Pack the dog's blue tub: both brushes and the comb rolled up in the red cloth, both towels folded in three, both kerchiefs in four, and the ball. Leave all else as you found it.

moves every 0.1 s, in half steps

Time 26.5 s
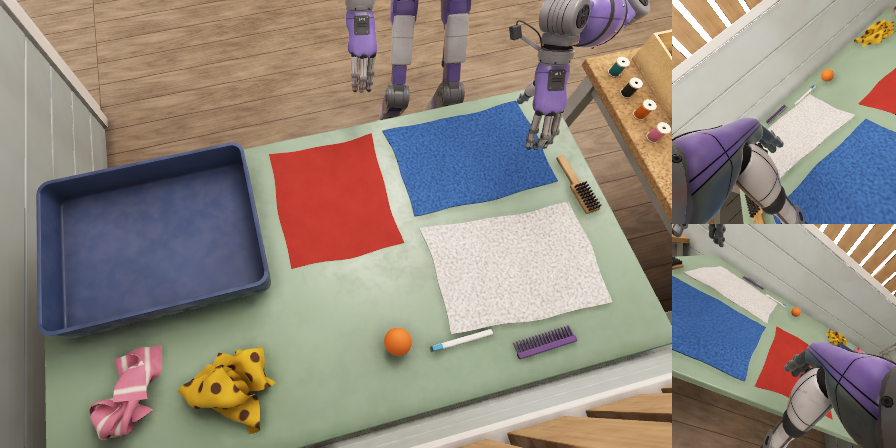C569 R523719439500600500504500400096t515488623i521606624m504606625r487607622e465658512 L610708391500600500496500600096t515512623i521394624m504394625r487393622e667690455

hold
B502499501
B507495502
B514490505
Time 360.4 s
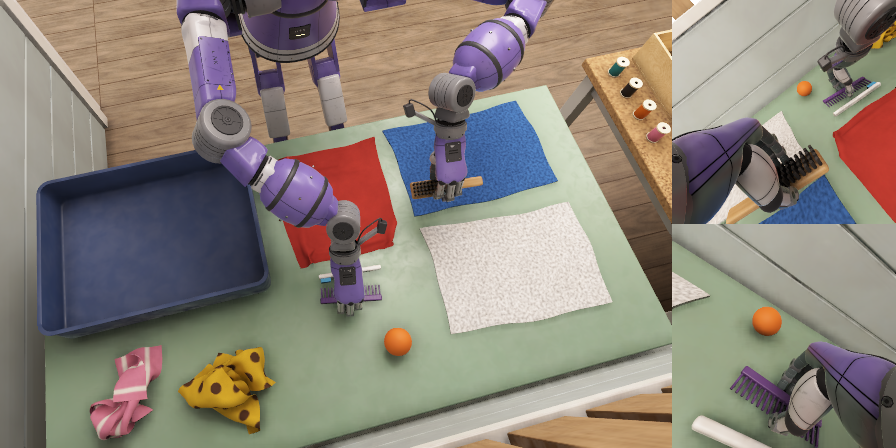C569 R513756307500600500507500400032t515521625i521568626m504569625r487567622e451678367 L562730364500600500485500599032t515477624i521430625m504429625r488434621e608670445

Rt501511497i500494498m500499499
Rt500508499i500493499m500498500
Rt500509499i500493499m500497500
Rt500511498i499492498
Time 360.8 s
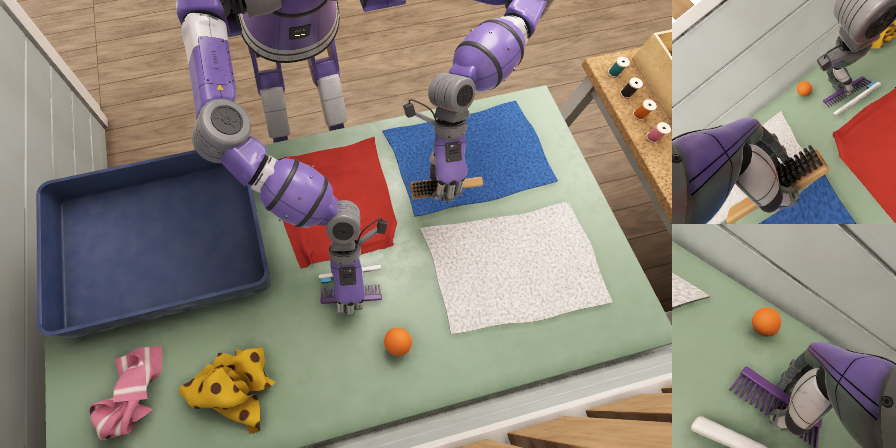C569 R513756307500600500507500400027t515525624i521567626m504567625r487566621e451677367 L562729364500600500485500599032t515477624i521430625m504429625r488434621e608670445

Rt501513497i499490497m500496499
Rt501514496
Rt501516496i500489497m500496499
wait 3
R500496500
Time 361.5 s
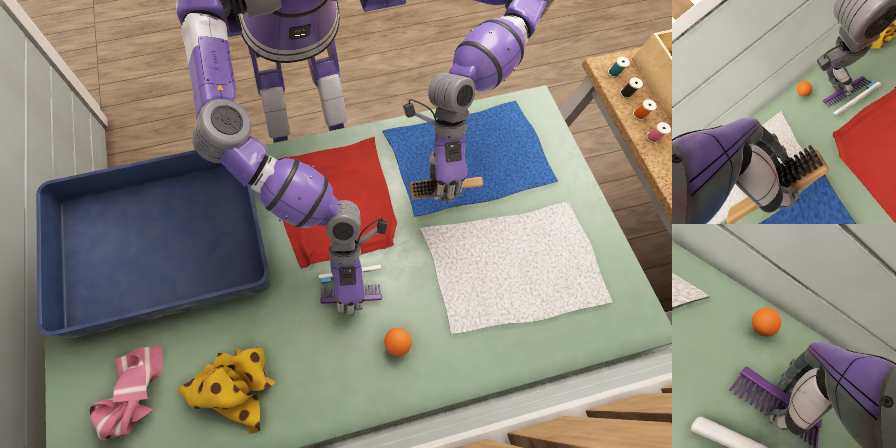C569 R513756307500600500506500400026t515525624i521566625m504567625r487566621e451677367 L562730364500600500485500599032t515477624i521430625m504429625r488434621e608670445

R498488501t501517496m500496499
R500480500
R499476503e495478496
R498468516500498500500
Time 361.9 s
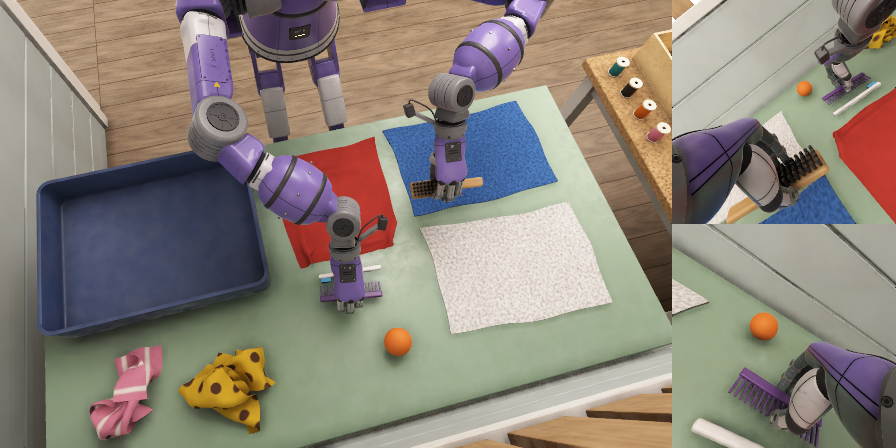C569 R513752308500600500507500400026t515525624i521565625m504566625r487566621e450675366 L562730364500600500485500599032t515477624i521430625m504429625r488434621e608670445

R497462531
R497464543500496500500
R495476554500494500500t503518495
R493490568502494499500e470474499
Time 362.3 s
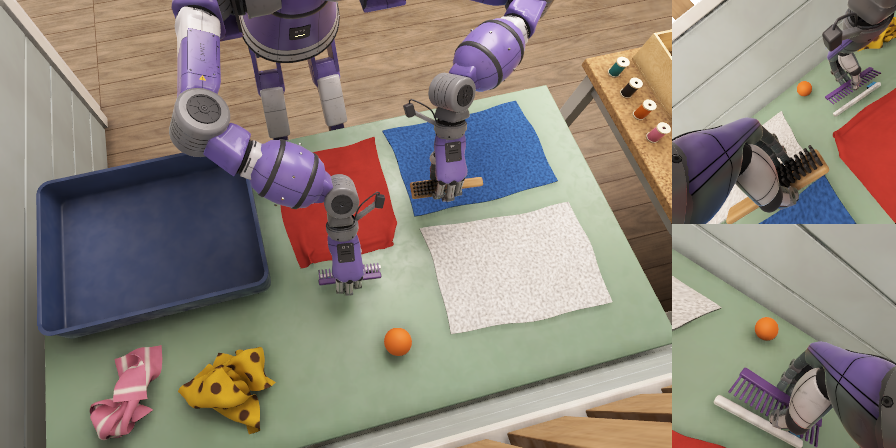C569 R512745318500600499510499401026t515525624i521565625m504566625r487566621e444668365 L562729364500600500485500599032t515477624i521430625m504429625r488434621e608670445

R491498583503492501500
R491500590501492502500
R491502593501492502500
R489502592500490500500e481490501
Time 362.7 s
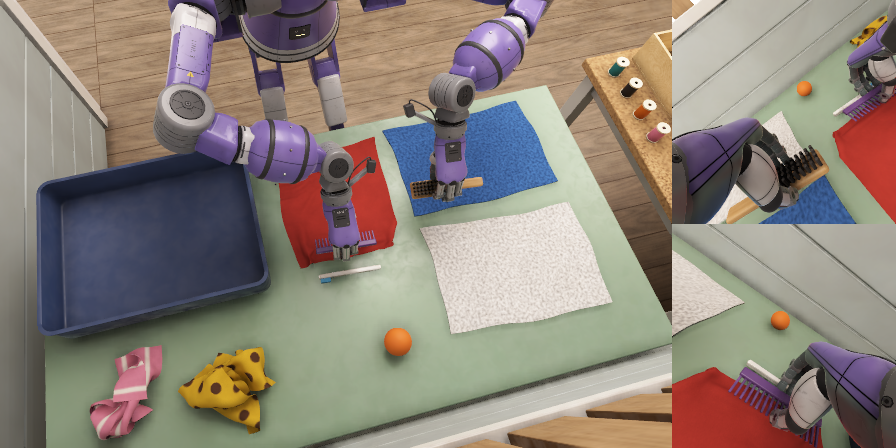C569 R510745338500600499516499401026t515525624i521566625m504566625r487566621e437665365 L562730364500600500485500599032t515477624i521430625m504429625r488434621e608670445

R489504587500490500500e488492501
R491504583503492501500e493498500
R491506576503494501500e500504500
R492512556e504504499 L500498500
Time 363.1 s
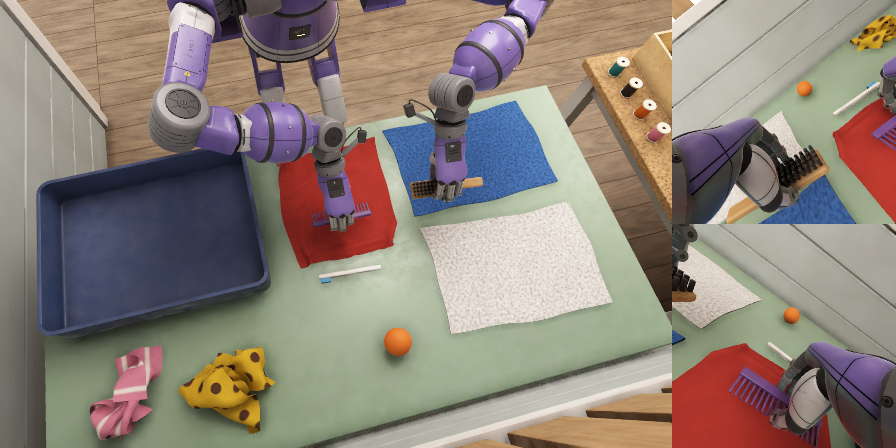C569 R508746355501600499522499402026t515525624i521565625m504566625r487566621e436664365 L562730364500600500485500599032t515477624i521430625m504429625r488434621e608670445

R495518542501498502500e506510498
R495524532501498502500
R497528524
R497520514
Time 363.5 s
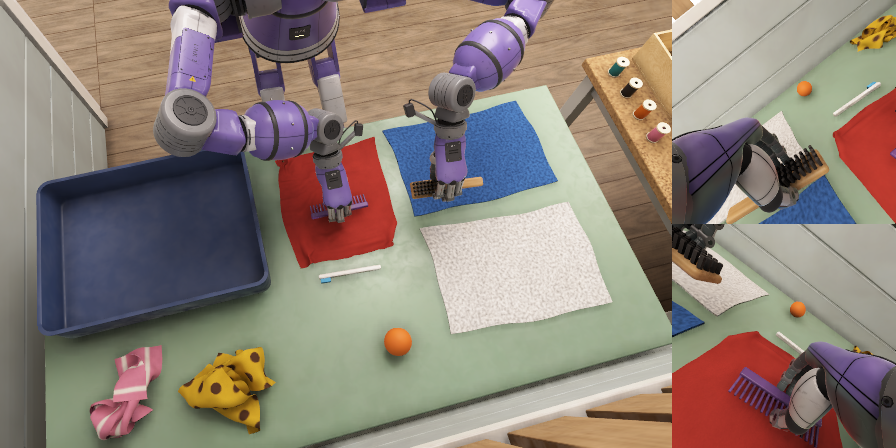C569 R507751361500600500523500403026t515525624i521566625m504566625r487566621e437668365 L562729364500600500485500599032t515477624i521430625m504429625r488434621e608670445

Rr500500501
hold
hold
R502508499r500498500
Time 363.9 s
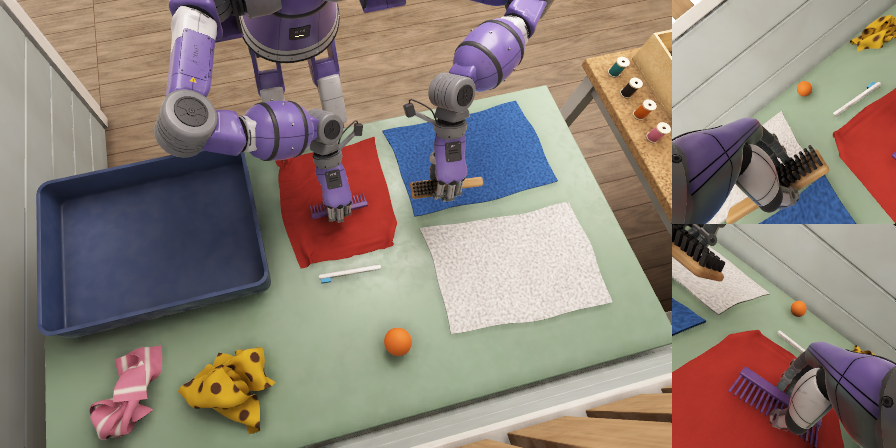C569 R507752361500600500523500403026t515525624i521566625m504566625r487566622e437669365 L562729364500600500485500599032t515477624i521430625m504429625r488434621e608670445

R501514497
R501518497
R501516497
R501510497
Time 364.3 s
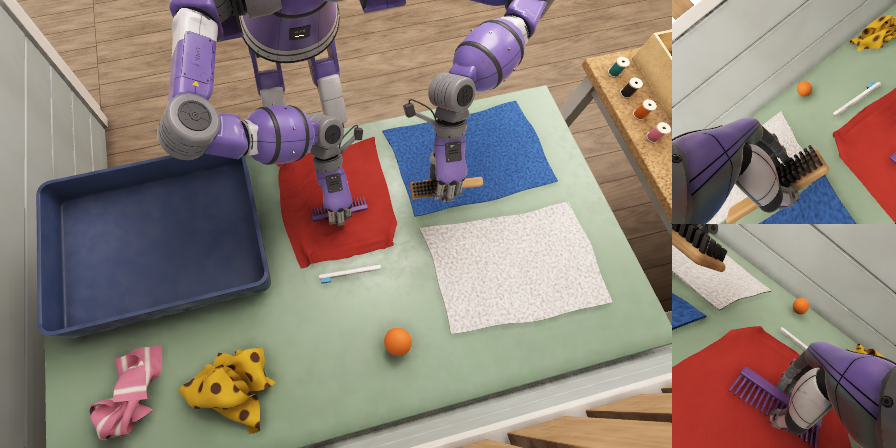C569 R507755361500600500523500403026t515525624i521566625m504566625r487566622e438671365 L562729364500600500485500599032t515477624i521430625m504429625r488434621e608670445

hold
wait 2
Rt501510498i500495499m500498500
Rt499500500i500499500m500499500r500499500
Rt500499500i500501500m500501500r500501500
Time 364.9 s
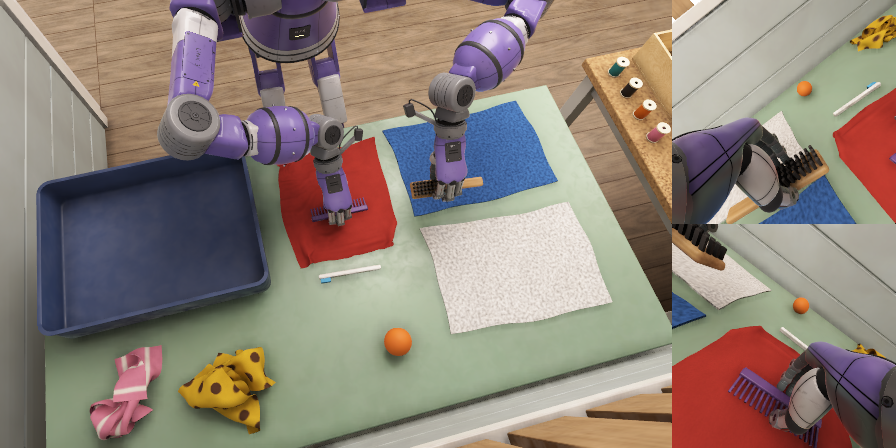C569 R507755361500600500523500403027t515524625i521566626m504566625r487565622e438672365 L562729364500600500485500599032t515477624i521430625m504429625r488434621e608670445

Rt500498500i500502500m500502500r500502500
Rt500498500i500503500m500503500r500504500
Rt500497500i500503500m500503500r500504500
Rt500491500i500509500m500508500r500510500
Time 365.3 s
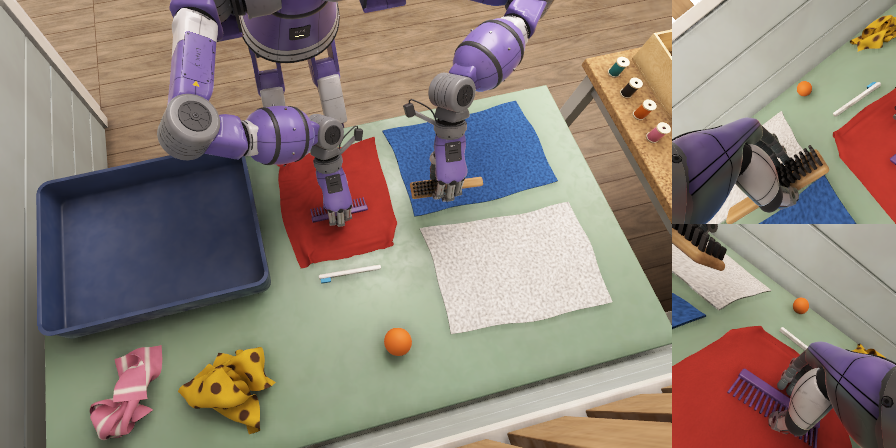C569 R507755361500600500523500403033t515521625i521570626m504570625r487570622e438672365 L562729364500600500485500599032t515477624i521430625m504429625r488434621e608670445

Rt500490500i500510500m500510500r500511500
Rt500494500
hold
hold
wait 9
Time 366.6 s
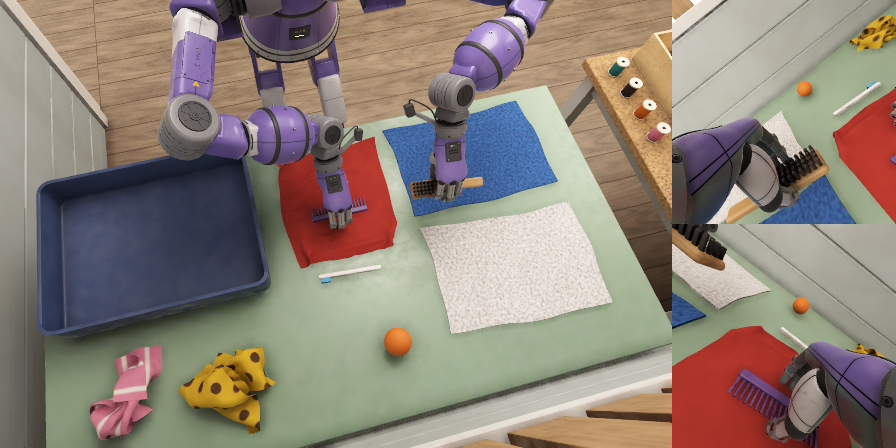C569 R507755361500600500523500403050t515514625i521579626m504579625r487580622e438672365 L562729364500600500485500599032t515477624i521430625m504429625r488434621e608670445

R500488500t500506500i500495500m500495500r501495500
R498476501
R493466497t500506500i500495500m500495500r500494500e488472501 L497500502
R487460492t500505500i500495500m500495500r500494499e481462501 L491502501
